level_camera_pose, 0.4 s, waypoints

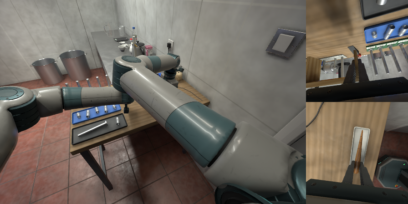R 85 532 631, -5 100 -3, 41 0 -91, 19. L -180 477 647, -24 53 81, -96 0 -29, 10. Camera 588, 0 66 75, 100 0 0
R521633408495600497541500409019 L455619412476553581404500471010

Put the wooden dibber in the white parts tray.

R521642408494600497541500409000 L455619412476553581404500471000
